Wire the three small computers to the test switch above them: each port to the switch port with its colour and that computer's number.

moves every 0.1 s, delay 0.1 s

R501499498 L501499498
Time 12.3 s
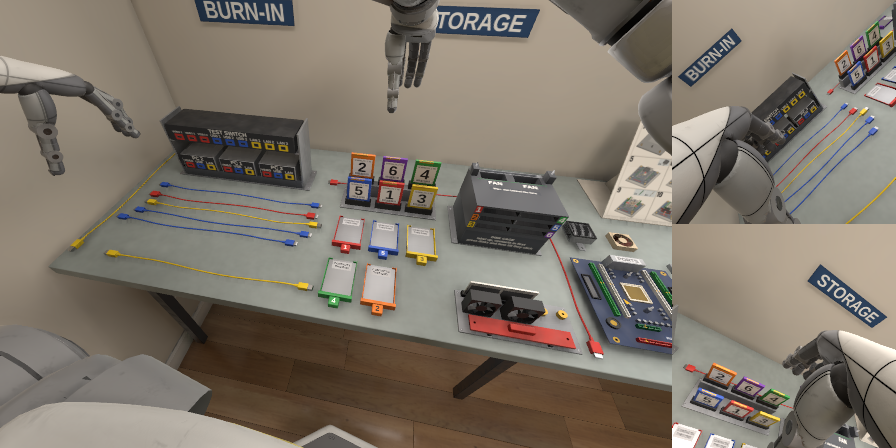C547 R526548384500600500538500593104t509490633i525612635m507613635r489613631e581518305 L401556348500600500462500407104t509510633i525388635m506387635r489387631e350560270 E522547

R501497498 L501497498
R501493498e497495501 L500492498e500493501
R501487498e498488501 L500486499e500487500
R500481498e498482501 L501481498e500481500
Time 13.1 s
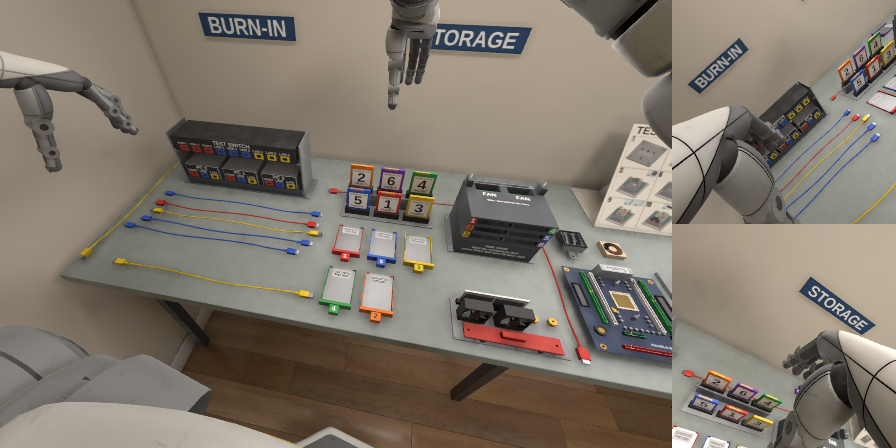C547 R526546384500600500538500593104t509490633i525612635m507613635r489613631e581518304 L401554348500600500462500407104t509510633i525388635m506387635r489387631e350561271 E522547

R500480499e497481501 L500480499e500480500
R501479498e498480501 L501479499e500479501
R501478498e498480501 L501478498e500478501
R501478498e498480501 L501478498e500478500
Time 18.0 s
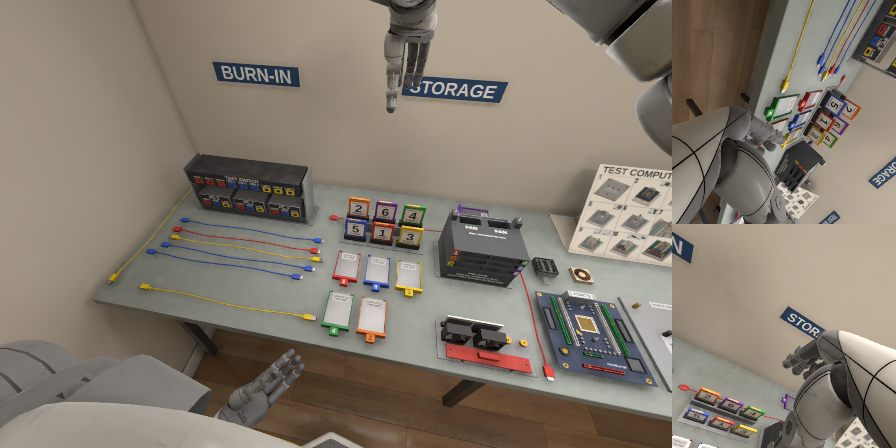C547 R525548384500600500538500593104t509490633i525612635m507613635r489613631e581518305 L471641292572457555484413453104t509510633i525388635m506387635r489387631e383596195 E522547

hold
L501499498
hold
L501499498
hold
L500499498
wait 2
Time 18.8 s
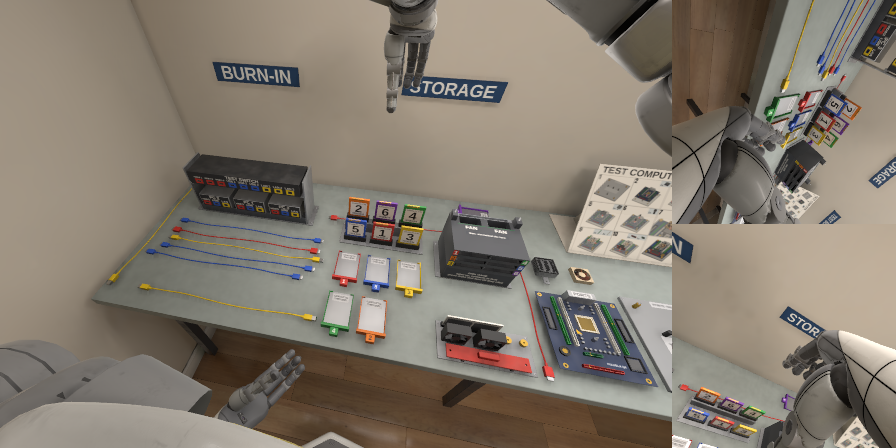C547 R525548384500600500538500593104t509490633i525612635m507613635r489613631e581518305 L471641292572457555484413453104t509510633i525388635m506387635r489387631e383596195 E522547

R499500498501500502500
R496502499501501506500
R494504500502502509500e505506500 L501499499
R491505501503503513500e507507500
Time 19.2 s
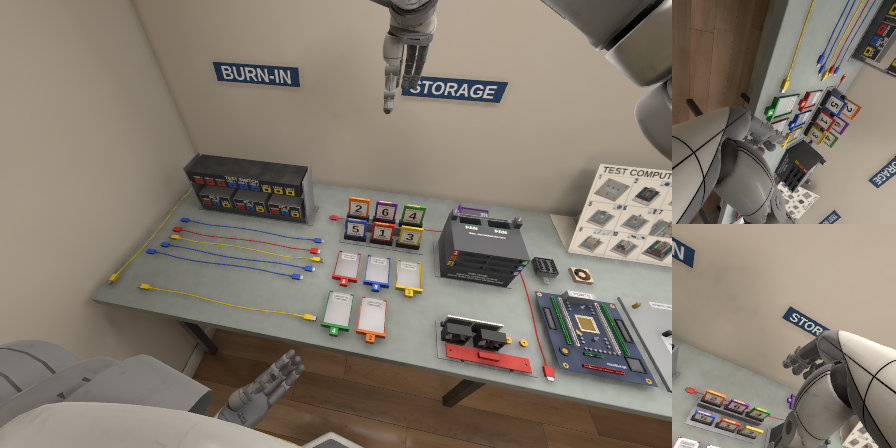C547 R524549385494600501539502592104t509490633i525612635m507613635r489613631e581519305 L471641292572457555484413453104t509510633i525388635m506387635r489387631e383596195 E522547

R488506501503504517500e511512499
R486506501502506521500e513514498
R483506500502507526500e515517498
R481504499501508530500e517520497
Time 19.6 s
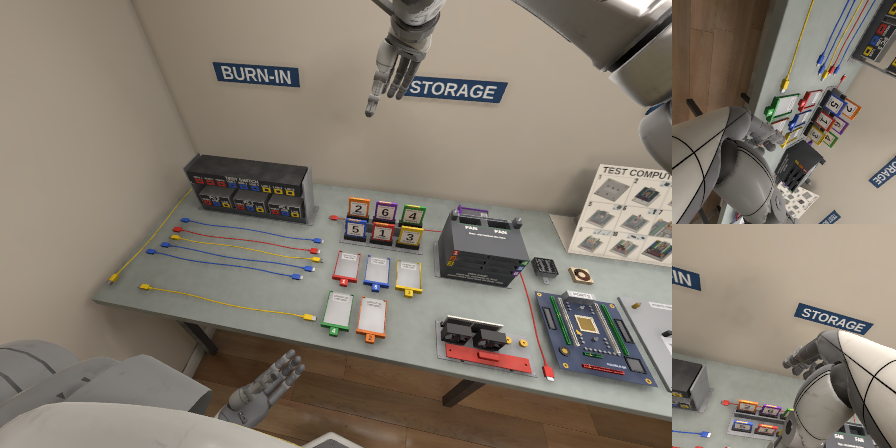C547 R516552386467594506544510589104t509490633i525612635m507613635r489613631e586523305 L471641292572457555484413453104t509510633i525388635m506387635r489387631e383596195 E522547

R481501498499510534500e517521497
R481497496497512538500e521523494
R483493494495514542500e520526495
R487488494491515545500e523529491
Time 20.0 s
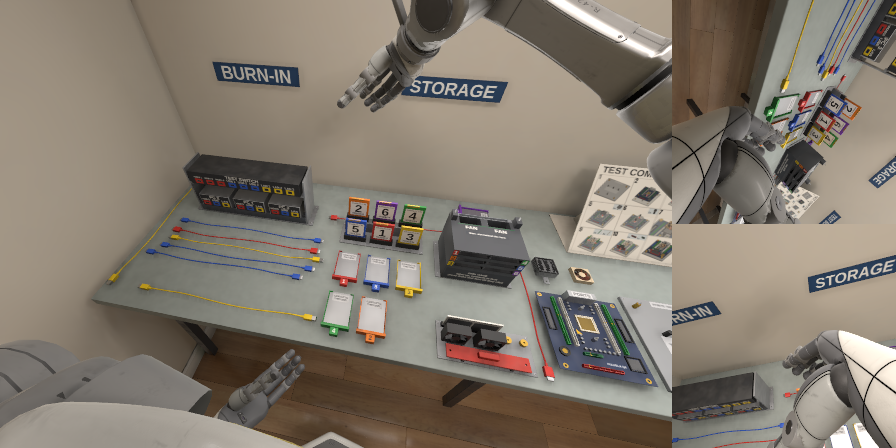C547 R505551386425565513546536581104t509490633i525612635m507613635r489613631e593532303 L471641292572457555484413453104t509510633i525388635m506387635r489387631e383596195 E522547

R492483493488515549500e522531491
R500479493484516552500e523533488
R508477493480516555500e524534485 Le502501498
R518476494477516558500e525535482
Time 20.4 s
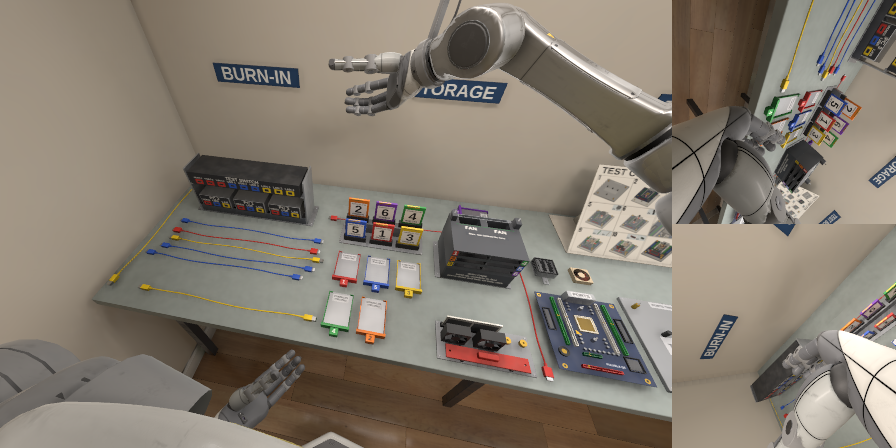C547 R502542384404503528520578559104t509490633i525612635m507613635r489613631e603545299 L471642292572457555483413453104t509510633i525388635m506387635r489387631e382596195 E522547

R529477495473515560500e524536480
R539479496470514561500e523535478
R548485497469512562500e522538475
R555491497468510564500
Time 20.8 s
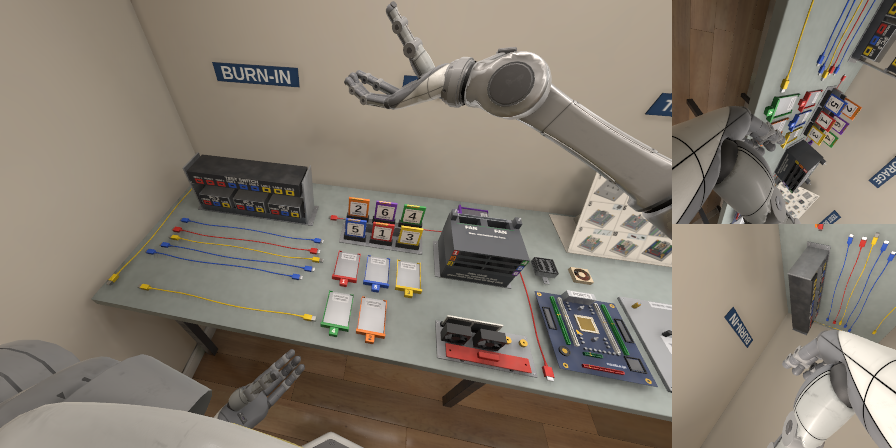C547 R517530385441447561451584524104t509490633i525612635m507613635r489613631e614558291 L471641292572457555484413453104t509510633i525388635m506387635r489387631e383596195 E522547

R561499497468509566500
R565509496469508566500
R568517494471507567500e515538467
R568525491473507567500e514534466
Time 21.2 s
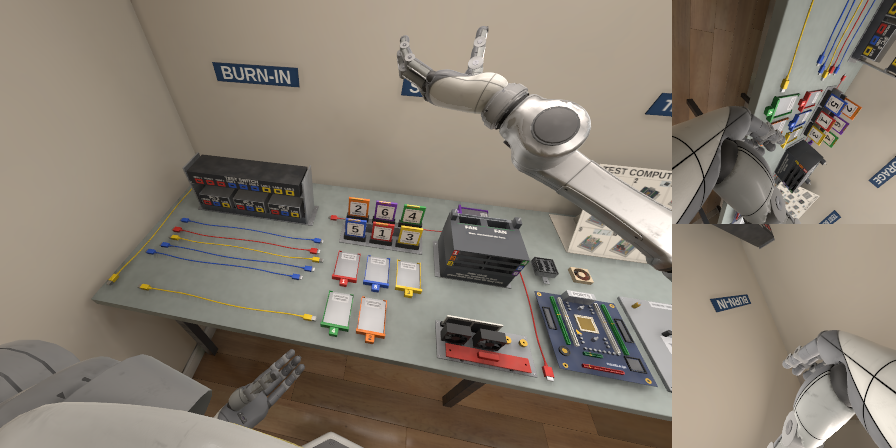C547 R547532386504459591401511509104t509490633i525612635m506613635r489613631e623571278 L471641292572457555484413453104t509510633i525388635m506387635r489387631e382596195 E522547

R567531488476508566500e512531466
R565538486480509565500e511529465
R562543483483511563500e510525465
R559545479486512561500e509521465
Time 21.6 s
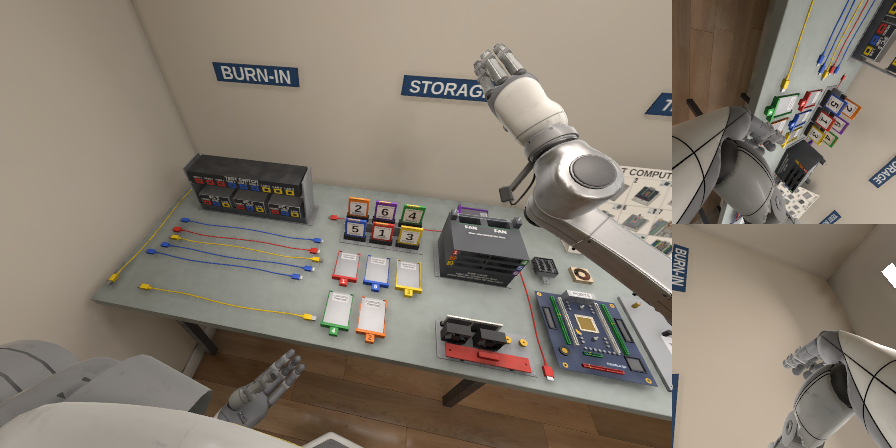C547 R577549381530514594437429531104t509490633i525612635m506613635r489613631e629583263 L471641292572457555484413453104t509510633i525388635m506387635r489387631e382596195 E522547

R555548475489514558500e508518466
R550549472491517554500e507516467
R545548469492519549500e505513470
R541547467494520544500e504511471
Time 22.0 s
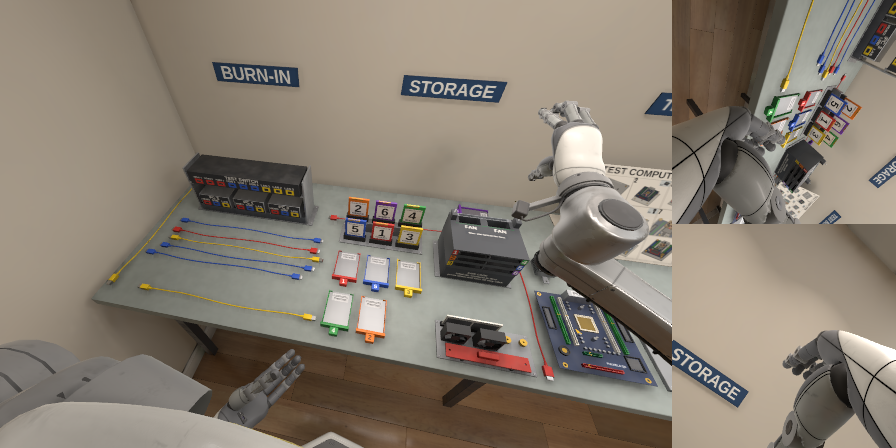C547 R600572370519552583519415549104t509490633i525612635m506613635r489613631e633591248 L471641292572457555484413453104t509510633i525388635m506387635r489387631e382596195 E522547

R536545466496521540500e504509473
R532542465497522535500e503507476
R528538465497521530500e503505478
R524534466498520525500e503503480
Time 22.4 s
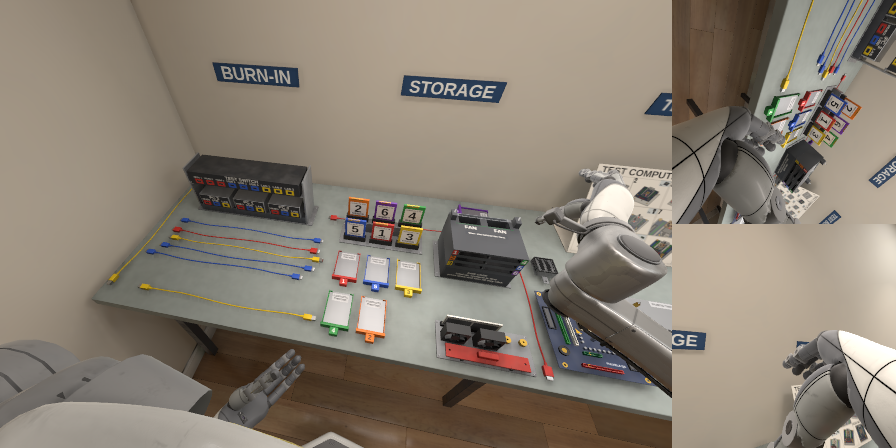C547 R615592355508564576575446538104t509490633i525612635m506613635r489613631e635596235 L471641292572457555484413453104t509510633i525388635m506387635r489387631e382596195 E522547

R519529468498519521500e502503483
R515525471498517517500e501502485
R512520475499514513500e501501488
R509515479499511509500e501501491
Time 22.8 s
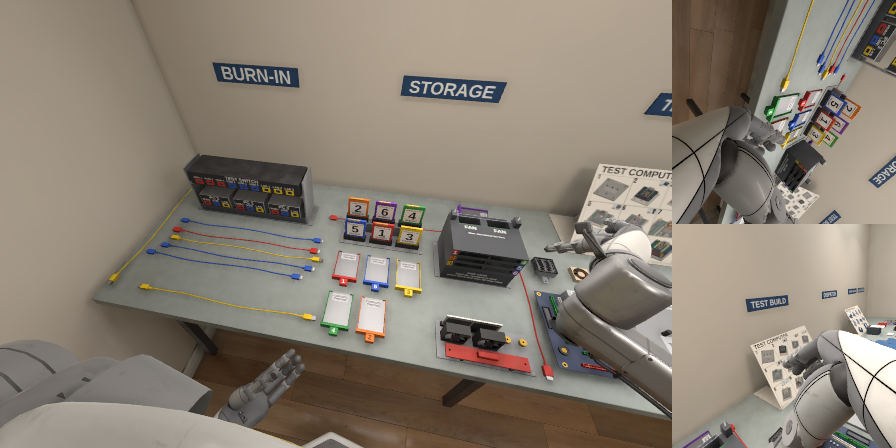C547 R623605341507568573595473516104t509490633i525612635m506613635r489613631e636597226 L471641292572457555484413453104t509510633i525388635m506387635r489387631e382596195 E522547

R506511484499509507500e500501494
R504506490499506504500e500500497
R501502495
hold
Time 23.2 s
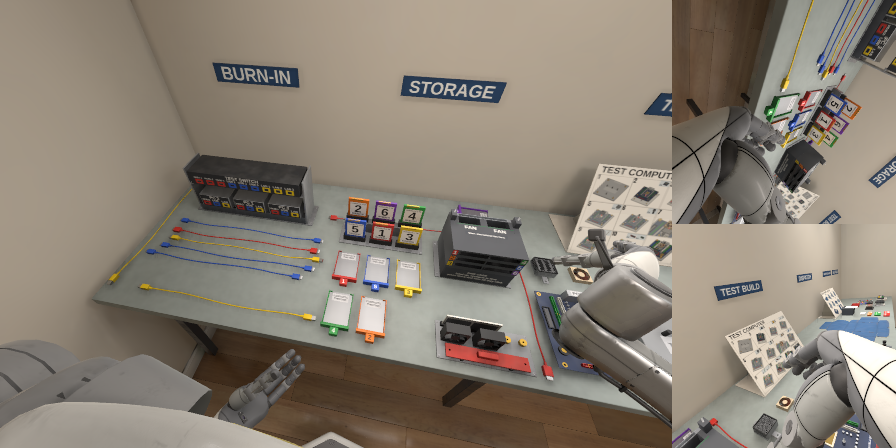C547 R626610336509569572598482505104t509490633i525612635m506613635r489613631e636597223 L471641292572457555484413453104t509510633i525388635m506387635r489387631e382596195 E522547

hold
R499498499500500500500
hold
R499499499e494509500
Re482527498
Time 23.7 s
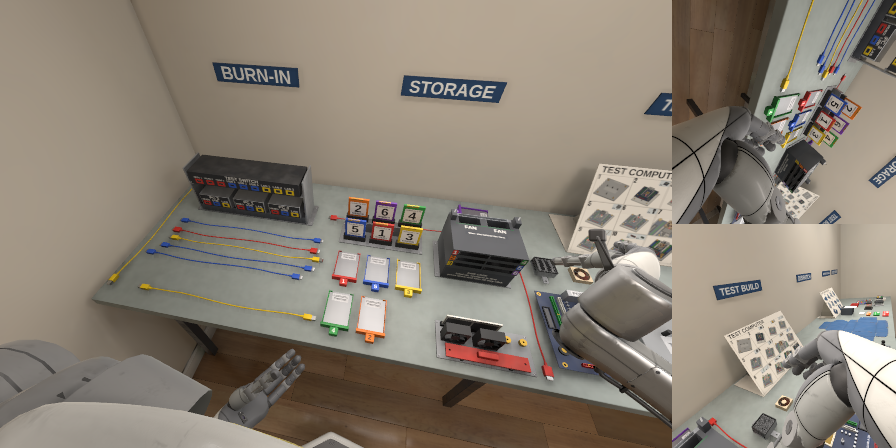C547 R626609335509569572598482505104t509490633i525612635m506613635r489613631e636597222 L471641292572457555484413453104t509510633i525388635m506387635r489387631e382596195 E522547

Re471540499
Re465543501
Re461541503
Re458538506
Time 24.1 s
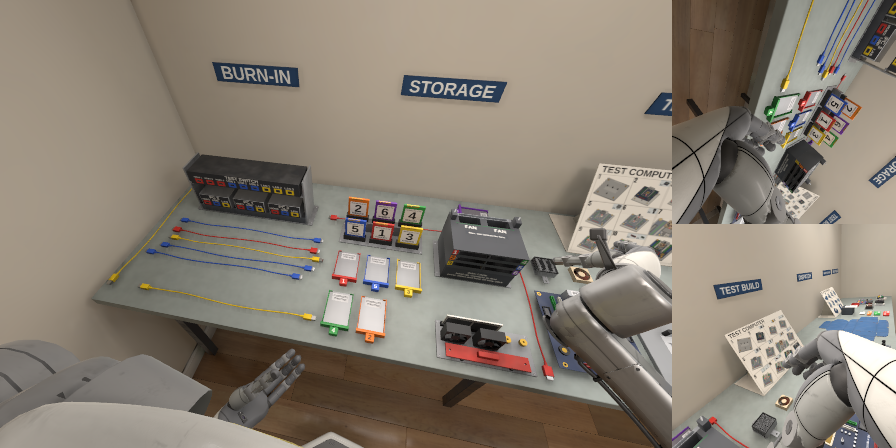C547 R626609335508570571598483505104t509490633i525612635m506613635r489613631e626612222 L471641292572457555484413453104t509510633i525388635m506387635r489387631e383596195 E522547

Re455536508
Re452533511
Re450529514
Re449525516
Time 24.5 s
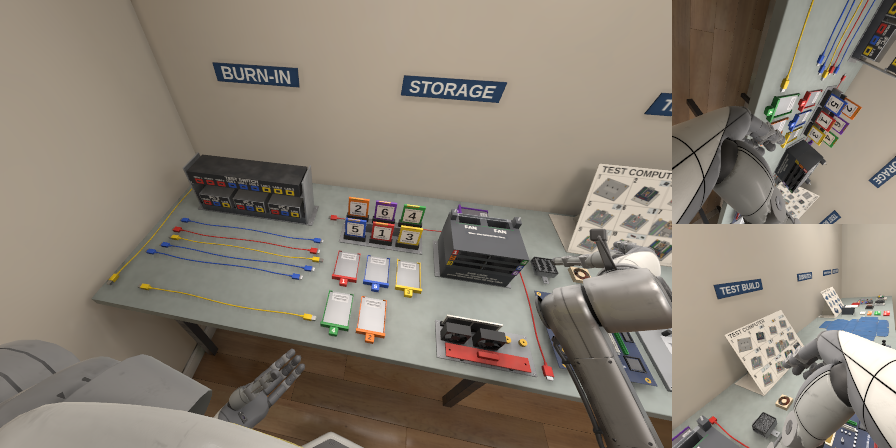C547 R626609335508569571598483505104t509490633i525612635m506613635r489613631e606628225 L471641292572457555484413453104t509510633i525388635m506387635r489387631e383596195 E522547

Re448520518
Re456514517
hold
hold
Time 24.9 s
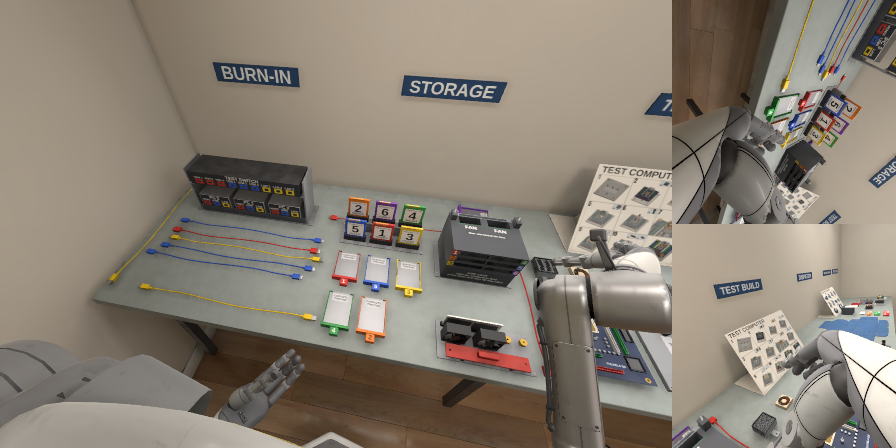C547 R626610335508569571598483505104t509490633i525612635m506613635r489613631e586637232 L471641292572457555484413453104t509510633i525388635m506387635r489387631e383596195 E522547

hold
hold
Ri499500500m500498500
Ri497500500m499479498r499489501
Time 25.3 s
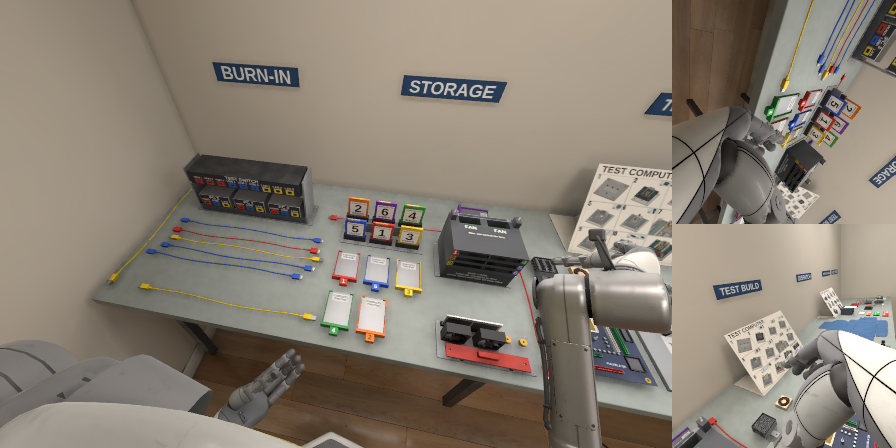C547 R626609335509569572598482505104t509490633i525612635m506613635r489613631e584637233 L471641292572457555484413453104t509510633i525388635m506387635r489387631e383596195 E522547

Ri494500500m499453484r499455493
Ri493500500m500442458r500437468
Rm501459454r501447444
Rm501483468r502476450
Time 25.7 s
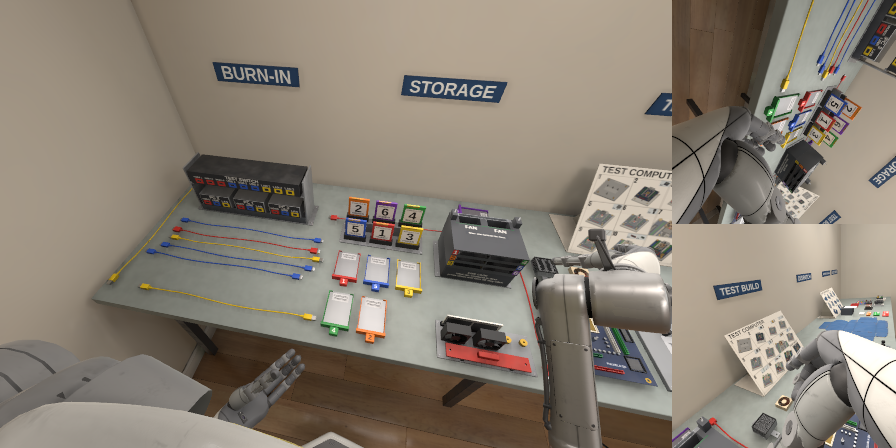C547 R626609335509569572598482505078t509490633i518612634m505555606r487555611e584637233 L471641292572457555484413453104t509510633i525388635m506387635r489387631e383596195 E522547

hold
Rm500499493
Rm500500495r500500498
B501501502
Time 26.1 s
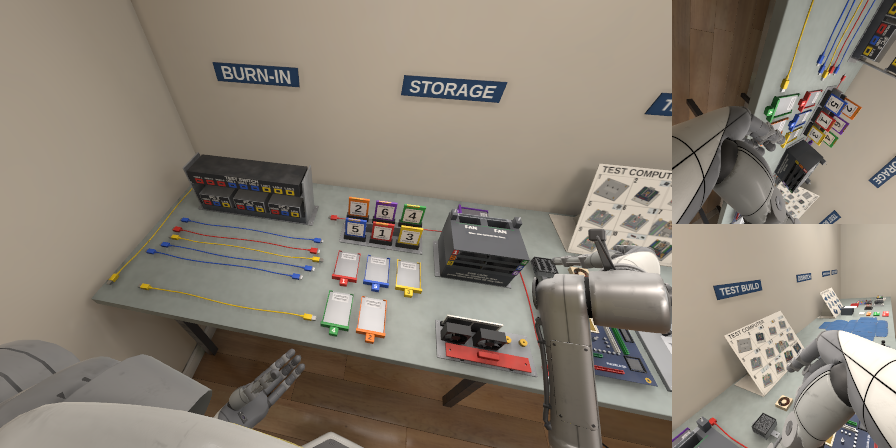C547 R626609335509569572598482505073t509490633i517611635m506547583r489543572e584637233 L471641292572457555484413453104t509510633i525388635m506387635r489387631e383596195 E522547

B503505509
B505511518
B508517527
B510522536
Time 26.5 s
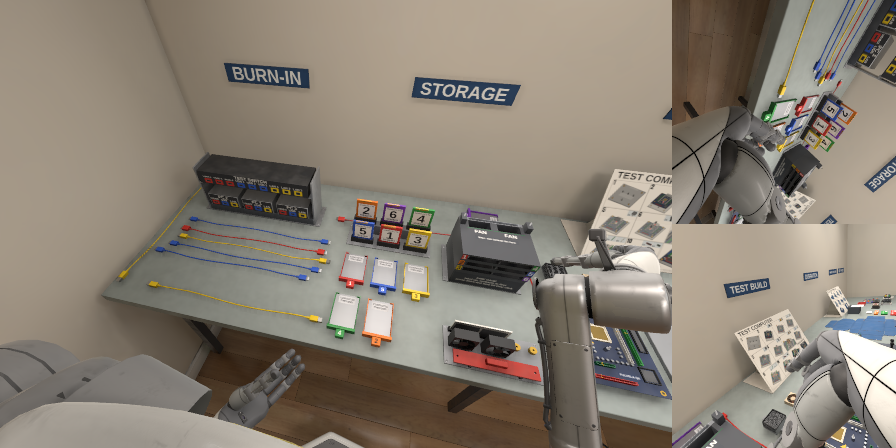C547 R626610336509569572598482505073t509490633i517611635m506547581r489543572e584637232 L470641292572457555484413453104t509510633i525388635m506387635r489387631e382596196 E522547

B512526544
B514531551
B516535557
B517539563
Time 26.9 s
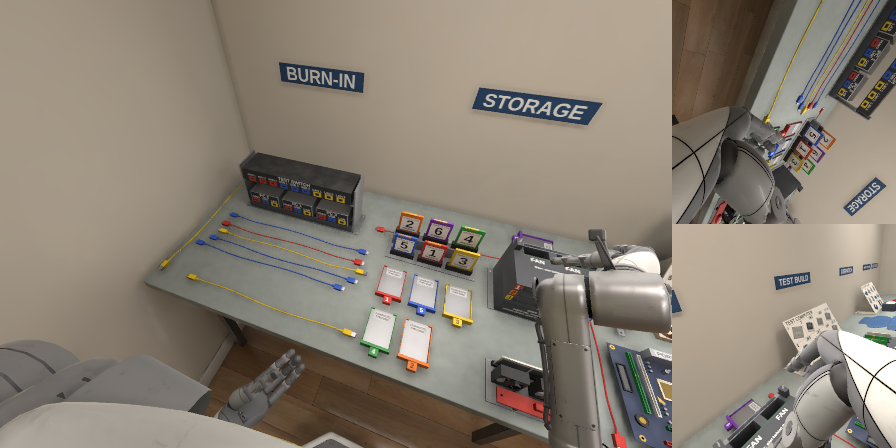C547 R626610336509569572598482505073t509490633i517611635m506547581r489543572e586637229 L471641292572457555484413453104t509510633i525388635m506387635r489387631e383596196 E522547

B518542569
B519544573
B520547577
B521548579
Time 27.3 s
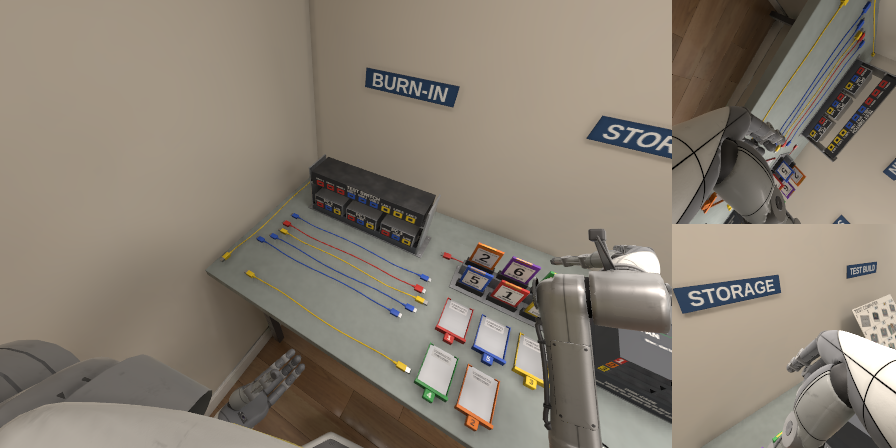C547 R626610335509569572598482505073t509490633i517611635m506547581r489543572e586637227 L471641292572457555484413453104t509510633i525388635m506387635r489387631e384596196 E522547

B521549580
B521549580
B520549579
B520547577
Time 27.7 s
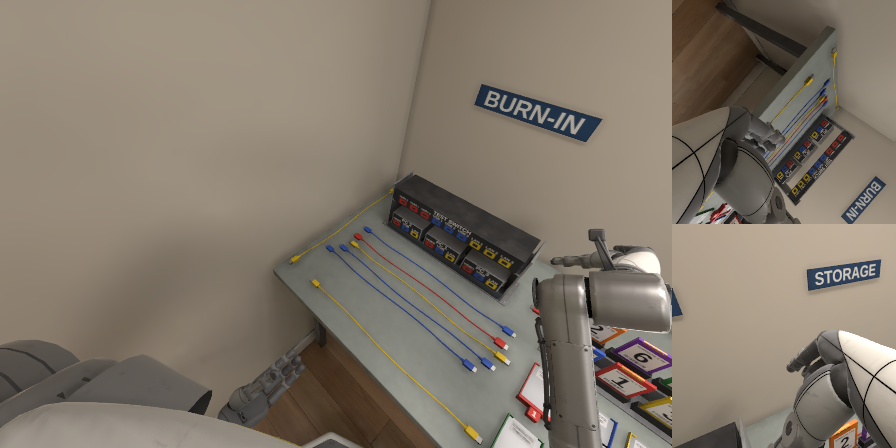C547 R626610335509569572598482505073t509490633i517611635m506547581r489543572e586637227 L471641292572457555484413453104t509510633i525388635m506387635r489387631e384596196 E522547

B520546575
B519543571
B517540566
B516537561
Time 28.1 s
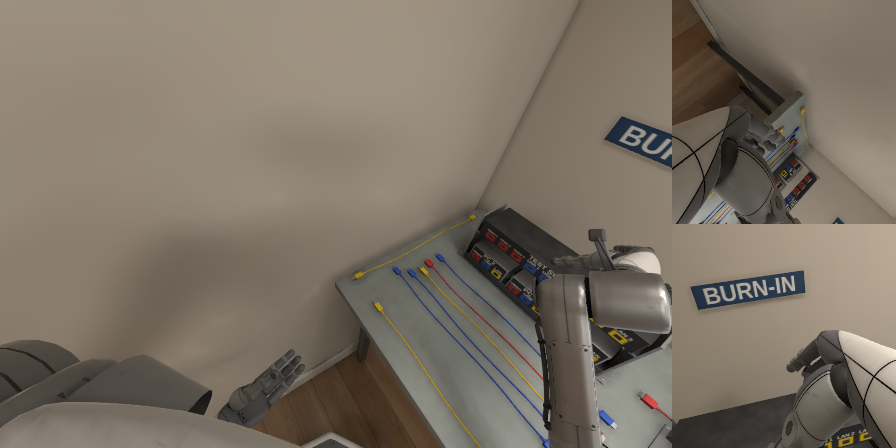C547 R626609335509569571598482505073t509490633i517611635m506547581r489543572e586637228 L471641292572457555484413453104t509510633i525388635m506387635r489387631e384596195 E522547

B515533554
B513529547
B511524540
B509519531
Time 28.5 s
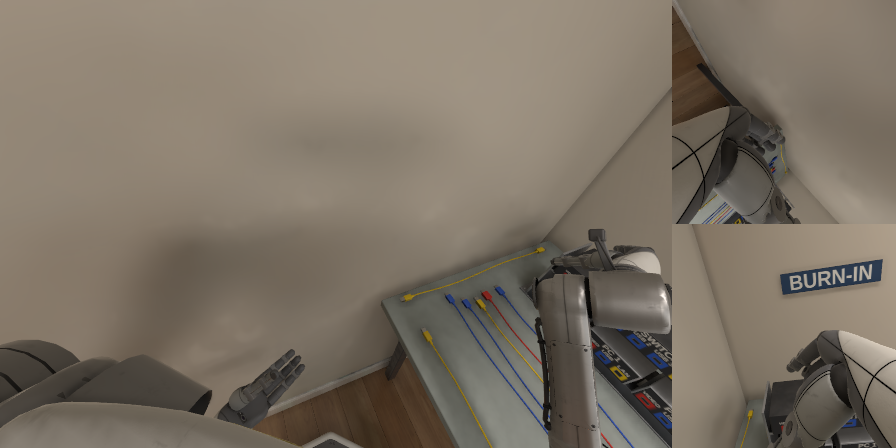C547 R626609335509569571598482505073t509490633i517611635m506547581r489543572e586637229 L471641292572457555484413453104t509510633i525388635m506387635r489387631e384596195 E522547

B507513522
B504508513
B501503506
hold
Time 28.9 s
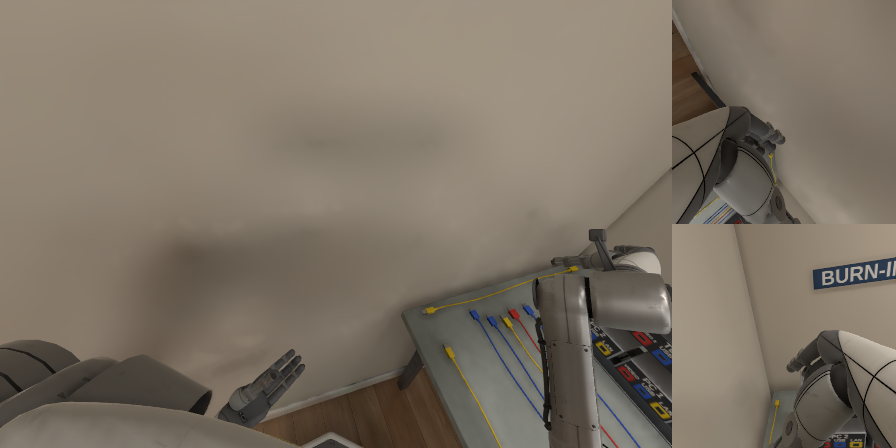C547 R627609335509569571598482505073t509490633i517611635m506547581r489543572e585637231 L471641292572457555484413453104t509510633i525388635m506387635r489387631e383596194 E522547

hold
hold
hold
hold
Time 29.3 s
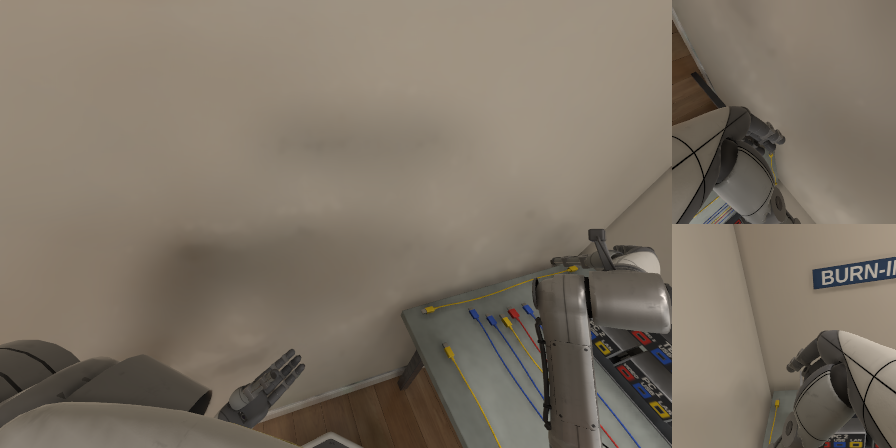C547 R626609335509569572598482505073t509490633i517611635m506547581r489543572e584637233 L471641292572457555484413453104t509510633i525388635m506387635r489387631e383596195 E522547

hold
hold
hold
E492501
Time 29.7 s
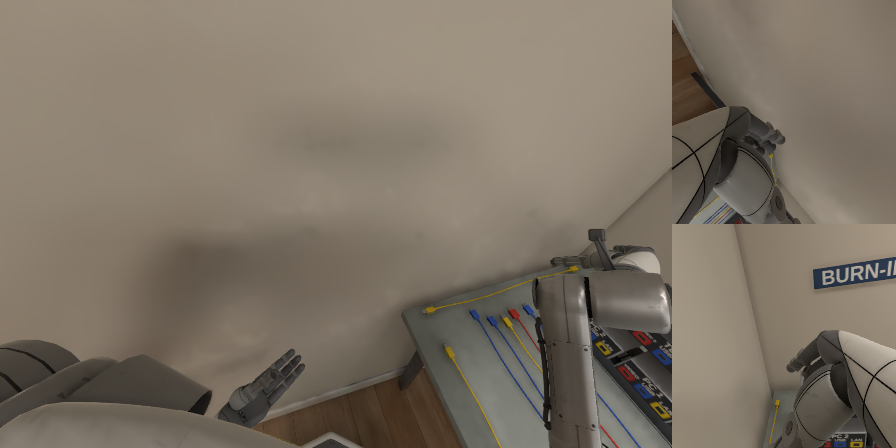C547 R626609335509569572598482505073t509490633i517611635m506547581r489543572e584637233 L471641292572457555484413453104t509510633i525388635m506387635r489387631e383596195 E522547

E470505
E439511
E406517
E379521
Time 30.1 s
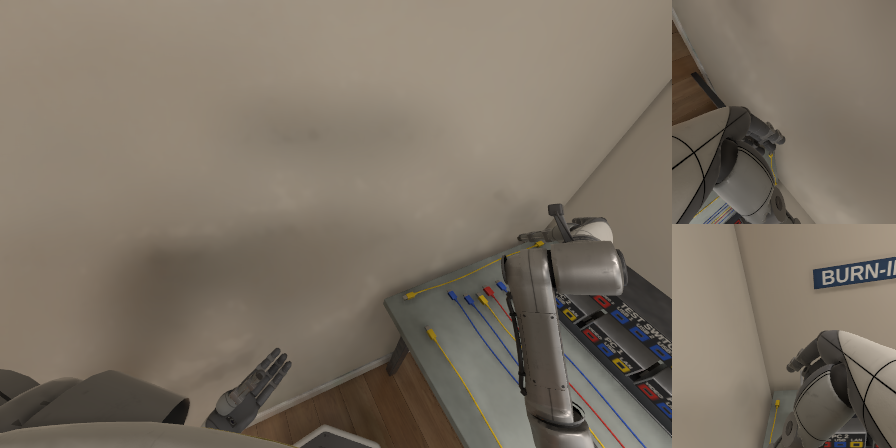C549 R608609355498569572596482520073t509490633i517611635m506547581r489543572e583636247 L461640288562457565491413451104t509510633i525388635m506387635r489387631e390596178 E513548

E361524
E354525
E358525
E374522
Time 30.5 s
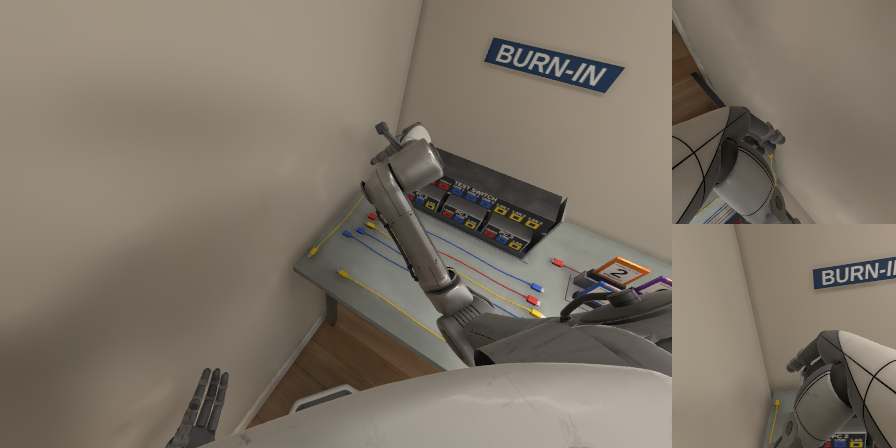C555 R518607397458569558568482571073t509490633i517611635m506547581r489543572e558634294 L435638259515457589520413454104t509510633i525388635m506387635r489387631e437593128 E479554

E400517
E435511
hold
hold
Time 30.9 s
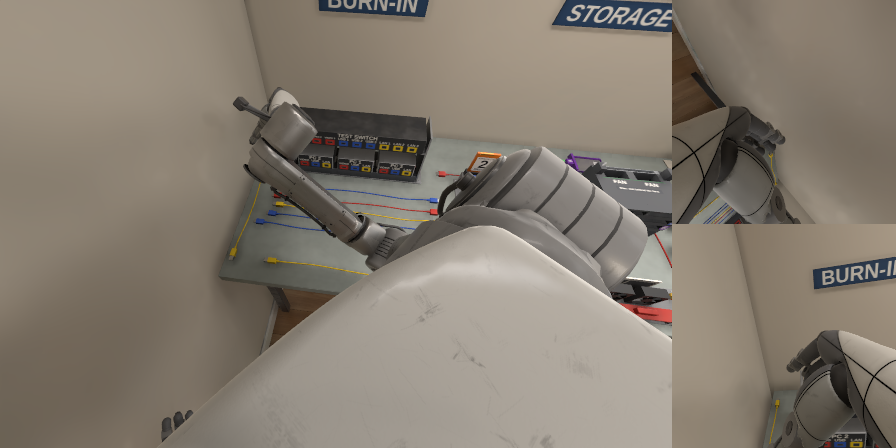C559 R449605393438569536534482592073t509490633i517611635m506547581r489543572e528633315 L429637233478457587537413467104t509510633i525388635m506387635r489387631e484592114 E455558

hold
hold
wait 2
R501501501t500502501i499500500 L501502500500501501500
R503510509498500497500t501506501i500496501 L505512500498505504500
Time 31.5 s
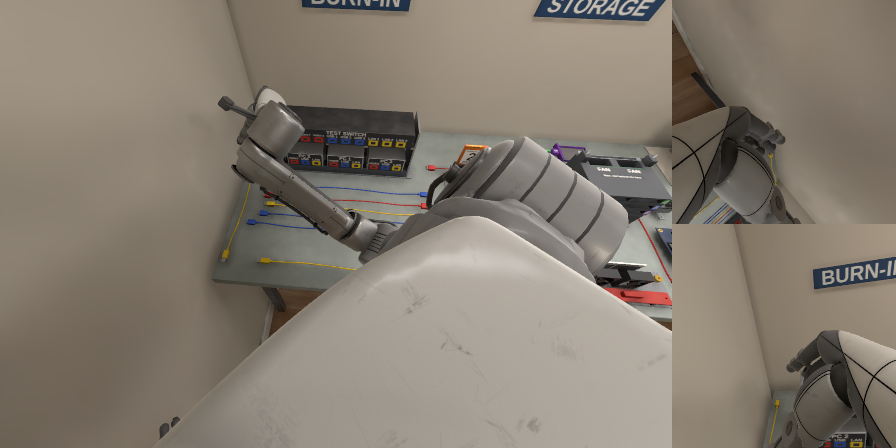C559 R445605392437569534531482593073t509490633i517611635m506547581r489543572e525633316 L429637231475457587538413468104t509510633i525388635m506387635r489387631e487592114 E453559

R505520517496499493500t502509501i500493501 L508523500495510507500
R505530522495498491500t502510500i500490500 L508528499494512509500
R505537522494498490500t501507500i500490499e509495512 L506527496494513510500
R505542518493499490500i500491499e507496510 L505526494494513510500
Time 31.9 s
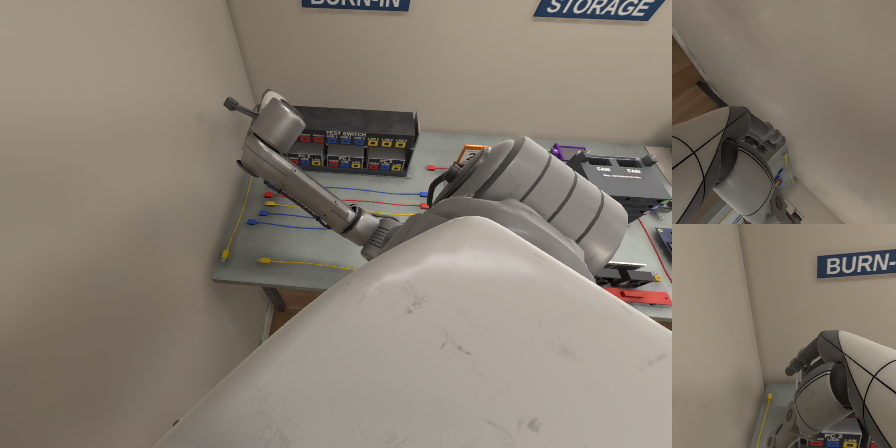C559 R447614399442576530528484595060t510499635i517602636m506547581r489543572e527632319 L432646232490460591542415468104t509510633i525388635m506387635r489387631e474595112 E453559

R504544512493499489500t501502499i500491500e504498506 L503525492494512510500
R502546506494498489500t501506499i500490500e501499503 L500524489494512510500
R500546502494498489500t502509500i500489500e499499501 L498523486494512510500
R499547500494499489500t502510500i500489500e496499501 L495522484495512510500
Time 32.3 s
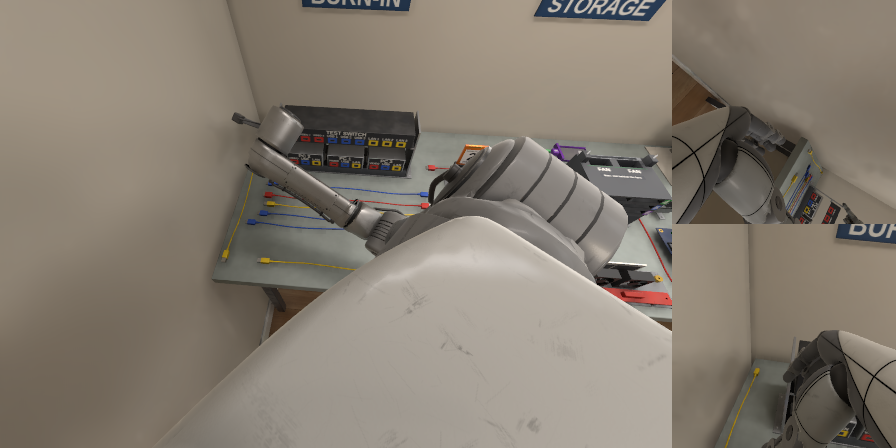C559 R448635404455587520524490597048t511504634i517590635m506547581r489543572e529631322 L434658228513469594548419466104t509510633i525388635m506387635r489387631e456595110 E453559

R499546500494499489500t502510500i500489500e494499502 L493521483495512510500
R499544500494498490500t502510500i500489500e493499502 L491519482494512510500
R500542500494498491500t501509500i499494500e491498503 L490516482495511510500
R500537500495499491500t501508500i499496500e490497503 L494510489497506506500
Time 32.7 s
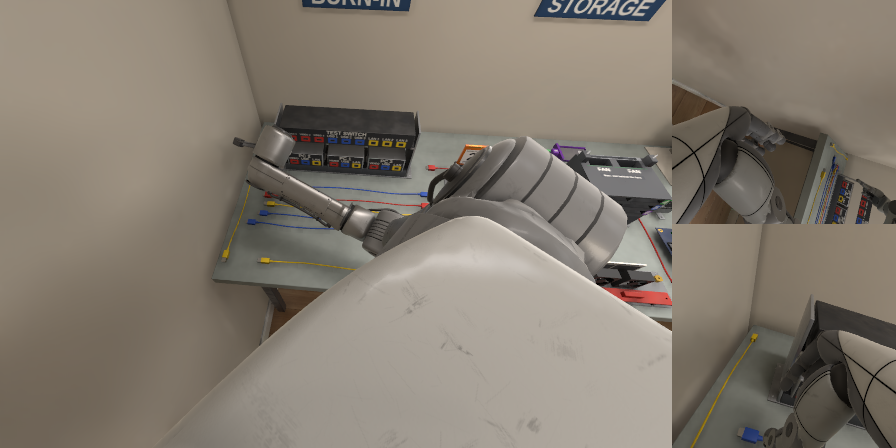C559 R448656404470595511520496598028t513517634i517576635m506547580r489543572e528630323 L432668221534480592554424464104t509510633i525388635m506387635r489387631e439593110 E453559

R500533500496499492500t501508500i499497500e490497503 L499503496499502502500
R501527500497499496500i500499500e493499502
R501520500499500498500t500512497i502484496m500500498r500501498e497500500
R502511500t500499500i500498500m501500500r500501500e498500499 L501499500
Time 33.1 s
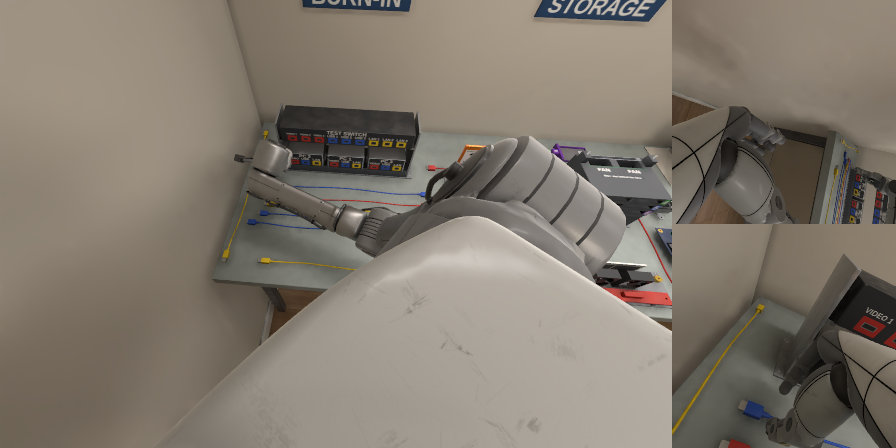C559 R448671404481598504518500598017t515527634i516572635m506547580r489543572e524629323 L430671218541485590556426462104t509510633i525388635m506387635r489387631e435592111 E453559

R501503500500500500500t500500501
Rt500505499i501496499m500500501r501500500
Rt503527491i505475490m500500497r500500497
Rt500500501i500503501m499500500r500499500
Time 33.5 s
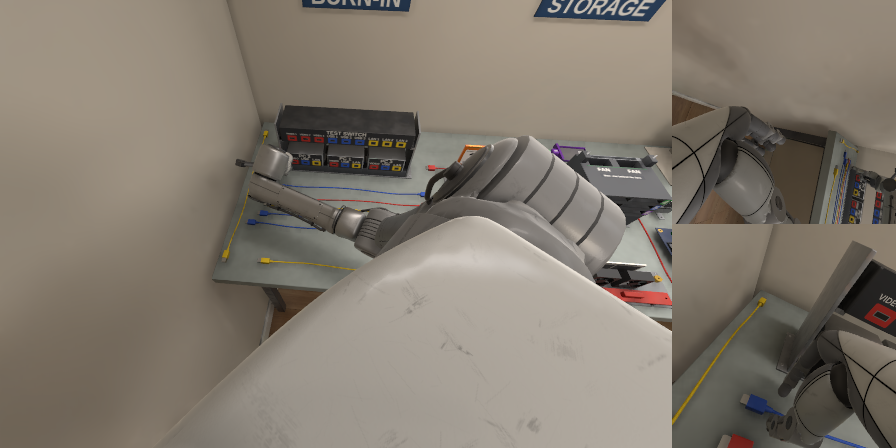C559 R448675404482598503518500598011t515530634i517567635m507547580r489544571e523629323 L430671218540485590556426462104t509510633i525388635m506387635r489387631e434592111 E453559

hold
R502499500r500500502
R502498500
Rt500499500i499502500
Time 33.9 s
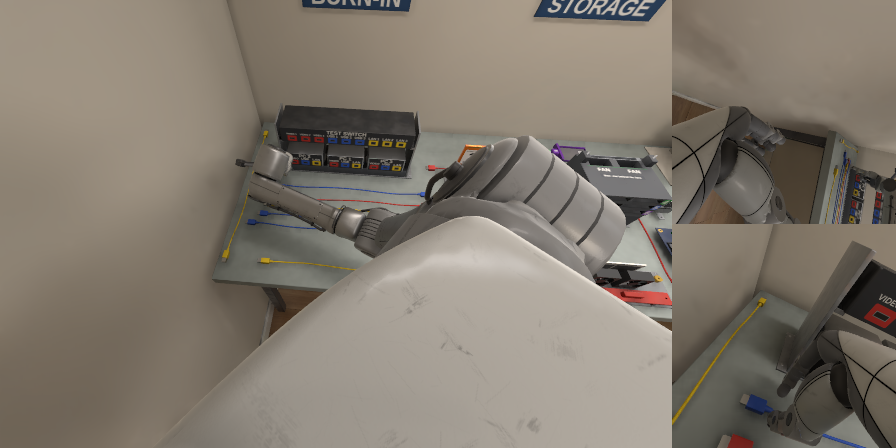C559 R448675404482598504518500598010t515532634i517569636m506547580r489543571e523629323 L430671218540485590556426462104t509510633i525388635m506387635r489387631e434592111 E453559

hold
hold
hold
R495505501500495501500
R489511503500491501500
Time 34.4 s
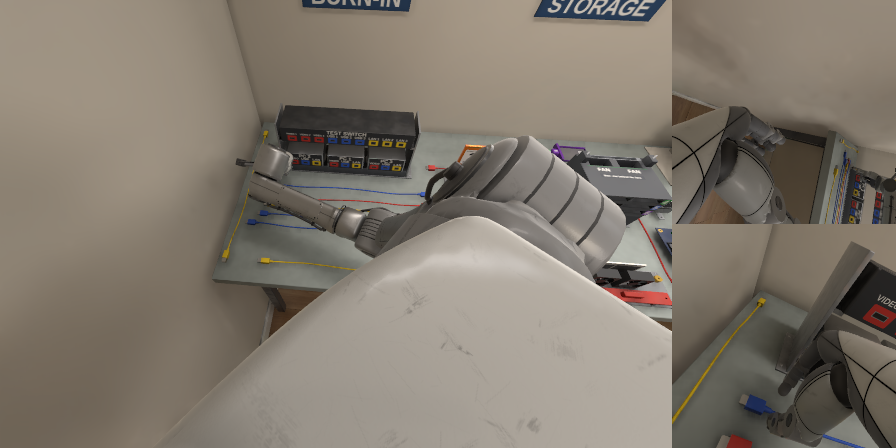C559 R448675404481598503517500598012t515531634i517570636m506547580r489544572e523629323 L430671218540485590556426462104t509510633i525388635m506387635r489387631e434592111 E453559

R491512503500494500500
R496510501
R499507499
R501504499
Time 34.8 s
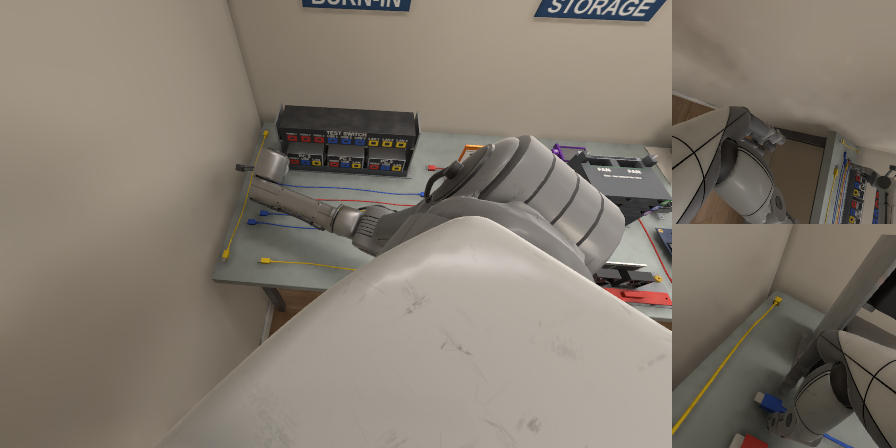C559 R445680405481598502510500599012t515531634i517570636m506547580r489544572e522628324 L430671218540485590556426462104t509510633i525388635m506387635r489387631e435592111 E453559

R501501500
hold
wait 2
R501502501t500502500i500498500
Rt501505500i500495500
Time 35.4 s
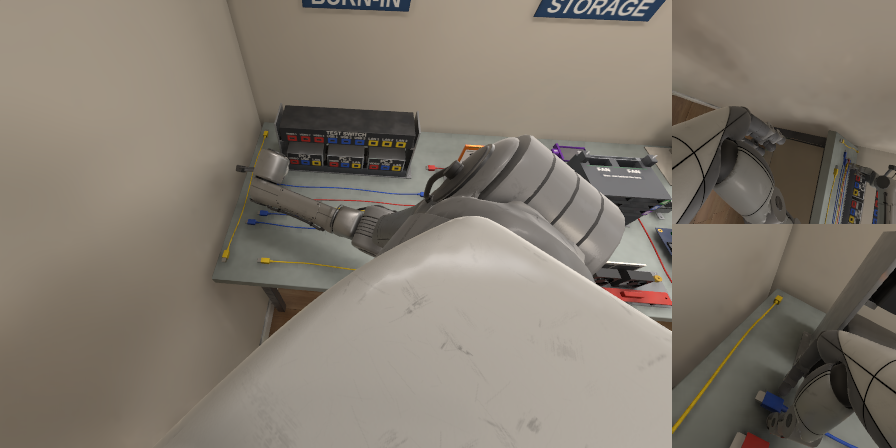C559 R444680405481598502510500599012t515531634i517570636m506547580r489544572e522629325 L430671218540485590556426462104t509510633i525388635m506387635r489387631e434592111 E453559

R501502500i500495500
Rt501506500i500494500
Rt501506500i500494500
Rt501507500i501494500
